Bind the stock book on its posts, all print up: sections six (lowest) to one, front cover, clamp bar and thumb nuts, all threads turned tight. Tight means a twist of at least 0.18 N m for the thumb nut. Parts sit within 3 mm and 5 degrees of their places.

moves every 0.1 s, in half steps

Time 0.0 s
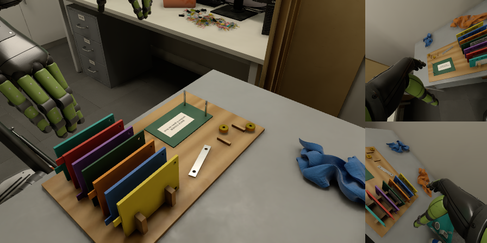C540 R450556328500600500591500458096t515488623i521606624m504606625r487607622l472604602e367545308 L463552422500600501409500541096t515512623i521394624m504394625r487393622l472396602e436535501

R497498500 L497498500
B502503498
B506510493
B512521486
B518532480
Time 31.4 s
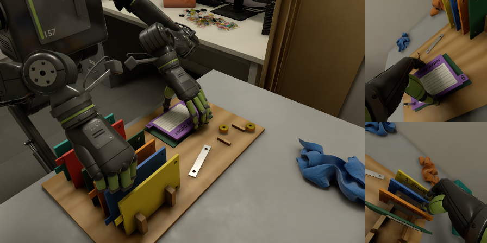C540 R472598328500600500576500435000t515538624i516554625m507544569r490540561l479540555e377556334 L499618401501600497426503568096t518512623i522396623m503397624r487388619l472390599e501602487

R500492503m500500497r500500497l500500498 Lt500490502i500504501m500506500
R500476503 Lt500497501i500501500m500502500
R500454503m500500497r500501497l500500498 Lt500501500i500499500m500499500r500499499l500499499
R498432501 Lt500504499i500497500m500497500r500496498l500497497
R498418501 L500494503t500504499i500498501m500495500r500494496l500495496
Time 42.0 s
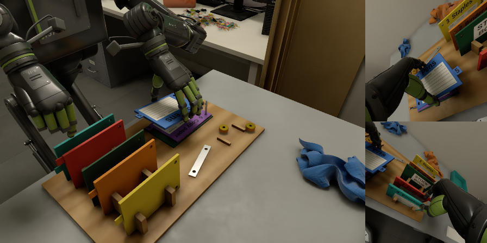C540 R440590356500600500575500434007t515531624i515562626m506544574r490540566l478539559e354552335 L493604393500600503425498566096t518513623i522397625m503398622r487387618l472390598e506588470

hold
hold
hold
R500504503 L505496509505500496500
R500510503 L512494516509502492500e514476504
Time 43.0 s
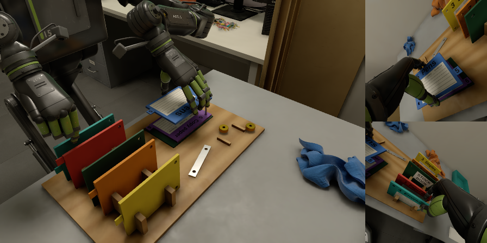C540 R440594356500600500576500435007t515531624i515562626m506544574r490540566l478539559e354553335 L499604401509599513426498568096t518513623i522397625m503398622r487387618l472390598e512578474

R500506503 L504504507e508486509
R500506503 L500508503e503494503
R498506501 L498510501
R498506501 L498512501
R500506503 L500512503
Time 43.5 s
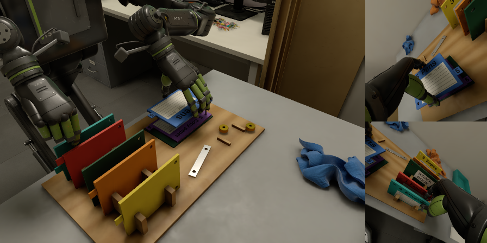C540 R440596356500600500576500435007t515531624i515562626m506544574r490540566l478539559e354554335 L499607401509599514427498568096t518513623i522397625m503398622r487387618l472390598e513577476

R500506503 L500510503
R500504503 L498508501
L498506501
L498504504
L500502503
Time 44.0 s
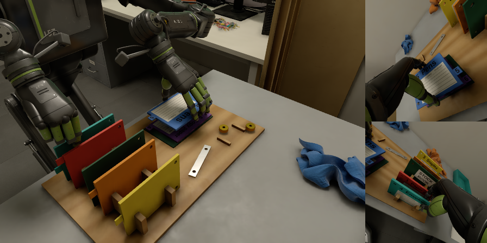C540 R440597356500600500576500435007t515531624i515562626m506544574r490540566l478539559e354555335 L499609401509599513427498568096t518513623i522397625m503398622r487387618l472390598e513578477

L501500502
L501502502
hold
L500502503
hold
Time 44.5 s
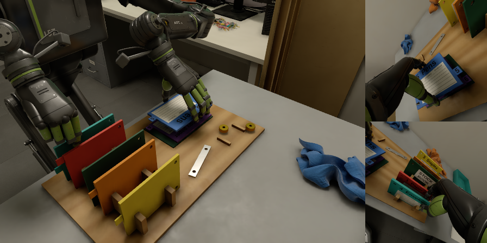C540 R440597356500600500576500435007t515531624i515562626m506544574r490540566l478539559e354555335 L499610401509599513427498568096t518513623i522397625m503398622r487387618l472390598e513579477

L500500503
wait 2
L498498501
Rt500505500i501494500
L498504501
Ri501494500 L500510503
Rt500504500i501494500 L500512503
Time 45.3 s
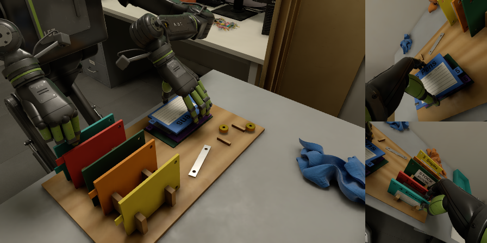C540 R440597356500600500576500435000t515536624i516557626m506544574r490540566l478539559e354555335 L499612401509599514427498568096t518513623i522397625m503398622r487387618l472390598e513579477

Rt500504500i501494500 L500514503
Rt500504500i500499499 L498514501
Rt500502499i500495498 L500514503
Rt500506498i501490497m500500499r500500499l501501499 L500510503
Rt501510496i502485495m500500497r500500497l501501497 L500508503
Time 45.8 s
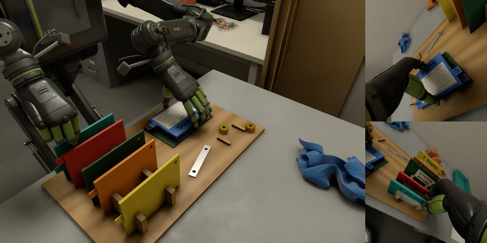C540 R440597356500600500576500435000t515538624i516555626m506544574r490540566l478539559e354555335 L499616401509599514427498568096t518513623i522397625m503398622r487387618l472390598e512581478

Rt501512495i503484494 L498506501
Rm500500497r500500497 L498506501
Rt501512496m500500497r500500497l500500498
Rm500500497l500500498
Rm500500497r500500497l501501498 L500496503
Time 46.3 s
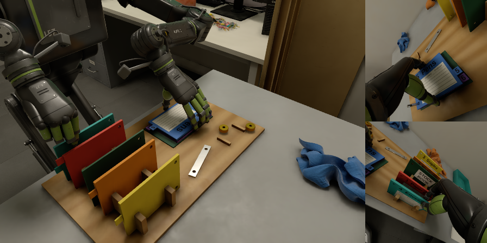C540 R440597356500600500576500435000t515538624i517554626m506544569r490540561l479540555e354555335 L499617401509599514427498568096t518513623i522397625m503398622r487387618l472390598e512582479

Rm500500497r500500497l501501498
R500494503 Lt500490502i500504501m500504500
R500474503m500500497r500501497l500500498 Lt500497501i500501500m500501500
R500448503 Lt500501499i500499500m500499500r500499499l500499499
R498424504m500500497l500501498 Lt500503498i500498500m500497500r500496498l500497497
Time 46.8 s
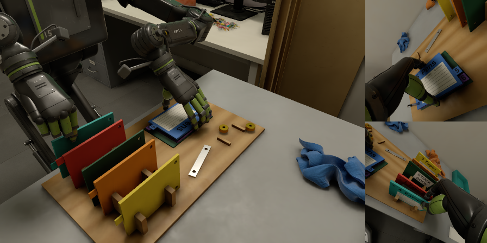C540 R440593356500600500576500435000t516538624i517554626m506544565r490541557l479541552e355553335 L499617401509599513427498568096t518514622i522395624m503397622r487387618l472390598e512582479

R500408503 L500494503t500506497i500496499m500495500r500494496l500495496
R504398499m500501498r499501499l500501499 L500476503t498508495i500491495m500488497r500494496l500496497
R512396492503500503500 L500452503499500498500t497503498i499493496m501491498r500500499l499499499
R540418476509500511500 L500426500495500494500t497500500i499494496m501495499r500505503l500502502
R571444457516500518500t502512496r500502499e584466499 L500410497489498491500e511458485
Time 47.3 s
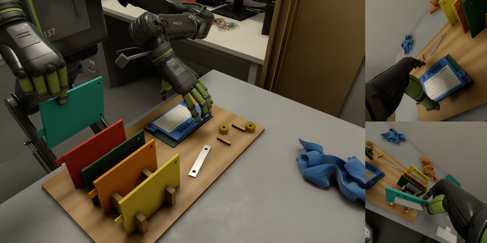C540 R444568354497600503576504435000t515538624i517554626m506545563r490541556l478542551e362543334 L499608401511599512427500568096t516520619i521390622m504386620r487383615l472388597e513579477

R592468444520500523500e600474503 L500418494479498482500t500499501m500501501
R596482443521500524500e607478510 L501432492469498474500t500499500l500501501
R594490447520500523500 L501444492467498471500
R591490452518502521500 L501448492465498469500
R591490476516502518500 L501448492464496468500
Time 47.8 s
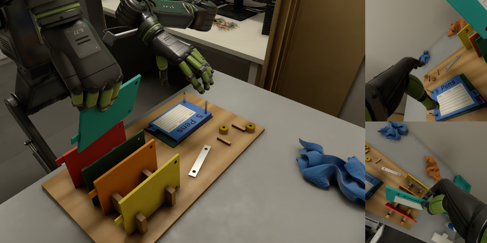C540 R468563340475594522572533439000t515538624i517554626m506545563r490543555l478542551e391537338 L501590397533593487429534562096t516518619i521389622m504387621r487386618l472389598e514573476

R596492507510500515500 L502446490462496469500
R592496539505500509500 L502444487461498468500
R578498562 L502444487460498466500e502490496
R557500562 L497446484461498468500e498492489
R538498547 L490450477463496466500e496496477
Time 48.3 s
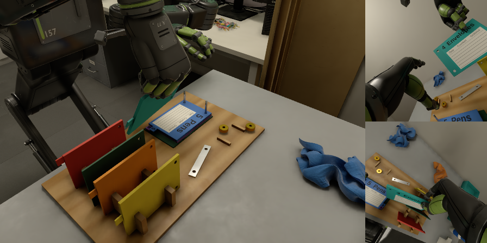C540 R489562349468591528569542441000t515538624i517554626m506545563r490543555l478542551e415532352 L502574392559569458444572541096t516518619i521389622m504387621r487386618l472389598e515571475

R520498525 L473464457467496471500e482502449
L449480436475498477500e464518422
L434492425480500483500e445546415
Rt503513496i502486495 L433498426484500485500e430568423
L446500444488498489500e439562445
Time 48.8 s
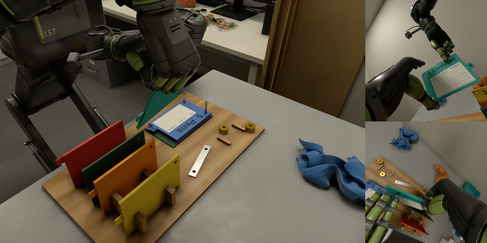C540 R492562352468591527569542441000t515538624i517554626m506545563r490543555l478542551e418532354 L490569375572544446460589521096t515518619i521389622m504387621r487386618l472389598e503579456

L461498462491500492500e451546466
L480498480e473526484
R501498504 L492498494e488512495
Le497504500
hold
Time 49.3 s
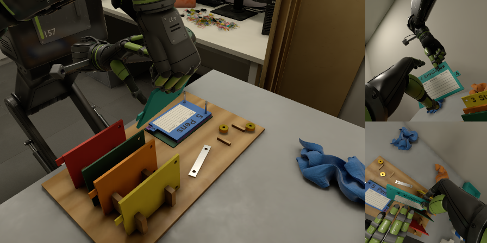C540 R492562352469591527569542441000t516538624i518554626m506545563r490543555l478542551e418532354 L485569369573540445463591517096t515518619i521389622m504387621r487386618l472389598e496586451

hold
hold
R497496503 L500500503
hold
hold
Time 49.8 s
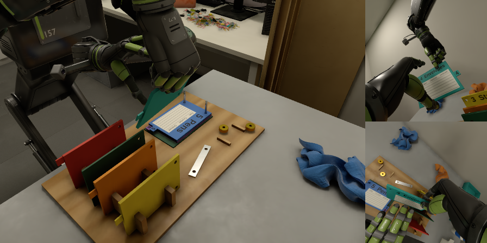C540 R492562352469591527569542441000t516538624i518554626m506545563r490543555l478542551e418532354 L485569369573540444463591517096t515518619i521389622m504387621r487386618l472389598e496586452

hold
L509506495502494499500e492512499
L518512487503490497500e483524499
L521514484504492499500
L522514486504496499500
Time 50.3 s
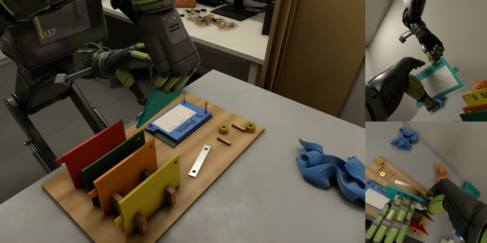C540 R492562352469591527569542441000t516538624i518554626m506545563r490543555l478542551e418532354 L489572367576541449463591518096t515518619i521389622m504387621r487386618l472389598e494589451

L524510487
L521508490
L512500495
L504496499
hold
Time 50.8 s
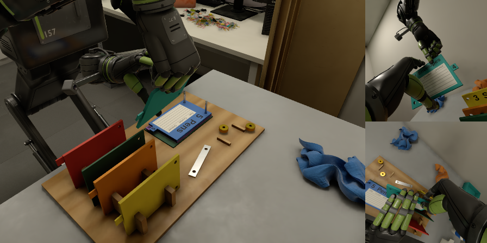C540 R492562352469591527569542441000t516538624i518554626m506545563r490543555l478542551e418532354 L493573364576540450464591518096t515518619i521389622m504387621r487386618l472389598e495589452

L498496501
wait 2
Lt499497502i500504502m500503502
Lt500489504i501501500m500507501
Rt503513495 Lt500495502i501504502m500507501
Lt501495502i501502501m500507501
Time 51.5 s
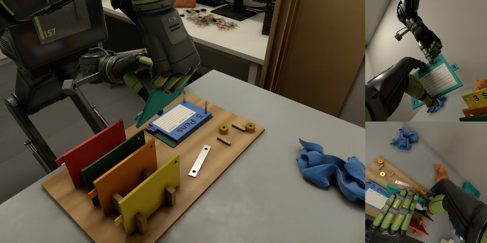C540 R492562352469591527569542441000t516538624i518554626m506545563r490543555l478542551e418532354 L493573364576540450464591518096t515514622i522393624m504393623r487386618l472389598e495589452

Lt502496502i501502501m500507501
Li501504502m500507501
R497498503 Lm499507500
Lt500495501
Lt499494501i501501500m499507500
hold
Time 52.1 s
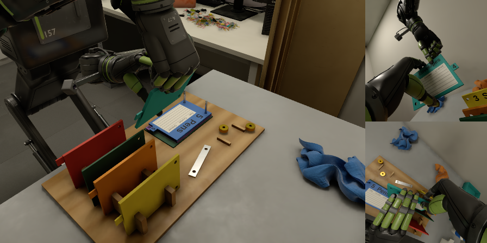C540 R492562352469591527569542441000t516538624i518554626m506545563r490543555l478542551e418532354 L493573364576540450464591518096t517515622i522396625m503398623r487386618l472389598e495589452

hold
Lt500487503i499504501m501506501
Lt501485503i498507502
hold
R500498503501500502500 Li499506502
Lt500487503m500508501
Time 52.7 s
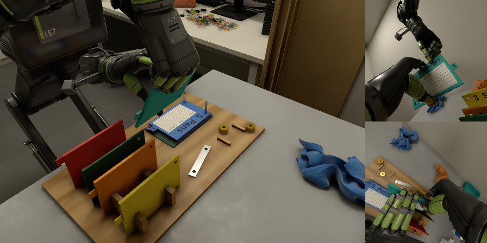C540 R492562352468591528569542441000t516538624i518554626m506545563r490543555l478542551e418532354 L493573364576540450464591518096t517512622i522395624m504397623r487386618l472389598e495589452

Li500507502
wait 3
Rt502509497i501489496
Rt501503499i500496499
Rt500499500i500501500
Rt500497500i500503500
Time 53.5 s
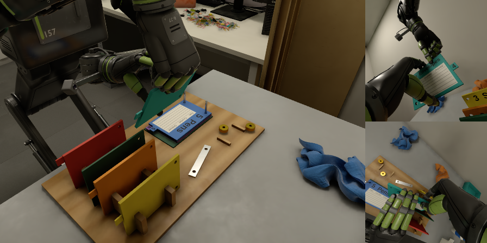C540 R492562352468591528569543441000t516537624i518555627m506545563r490543555l478542551e418532354 L493573364576540450464591518096t517513622i522396625m504398624r487386618l472389598e495589452

Rt500495500i500505500
Rt499492500i498509499m500499505r500498504l500498504
Rt499496500i498507499m500498507r500499503l500499503
Ri499504499m500498507r500498507l501498506
Ri499500500m500500502r500499504
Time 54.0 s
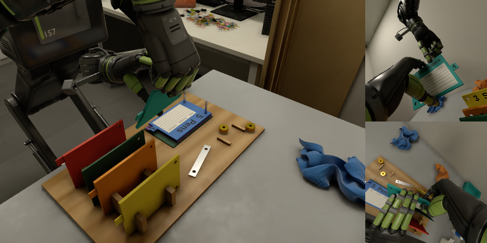C540 R492562352468590528569543441007t515531624i516563625m506543570r490541561l479540556e418532354 L493573364576540450464591518096t517513622i522396625m504398624r487386618l472389598e495589452

R498496501m500500502l500500503
R499490498m500499503r500500502l500500502
R501476489499500498500r500500502l500500502
R497468476497500497500m500500502r500500502 L498498504
R485490455489500488500m500501502r500500502 L501496513505502506500
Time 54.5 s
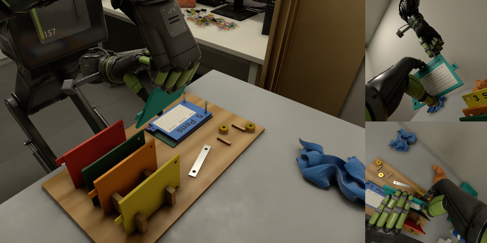C540 R492558348470592527569540440006t515531624i515563626m506542572r490541564l479539559e418530355 L493573365576541450463591519096t517513622i522396625m504398624r487386618l472389598e495589452

R467522438482500479500 L504496523512502514500
R457546429478500474500 L508496533518504521500
R454554429476500473500r500500501 L508496543525504529500e520496523
R455560433476500473500 L512494553530506535500e521490521
R459564440479500476500 L516496558534506539500e520490520
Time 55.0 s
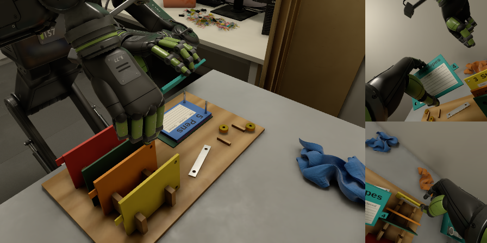C540 R482572328493600506575510435007t515531624i515563626m506543574r490541566l479539559e395540339 L495574375560569459444573539096t517513622i522396625m504398624r487386618l472389598e499588457

R470572457484500482500 L510508555536508541500e512498516
R482576473489500488500 L505524549536508541500e505504512
R492564488495500494500 L500540543536508541500e498512510
R497544497 L498548537536506541500e502504509
R500520503 L495552534536506541500e515490514
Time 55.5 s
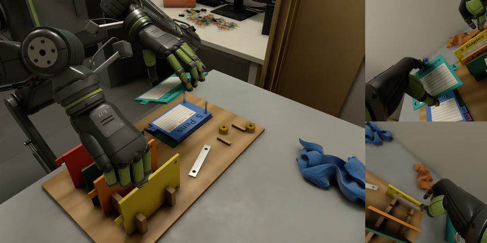C540 R478588322500600500576500435007t515531624i515563626m506543574r490541566l479539559e384550335 L494584388526595484427531561096t517513622i522396625m504398624r487386618l472389598e501589461

L495556531534506539500e524480521
L495562528528506532500e525484531
L497568521521504524500e522490534
L498564513512502514500e509506529
L500548506
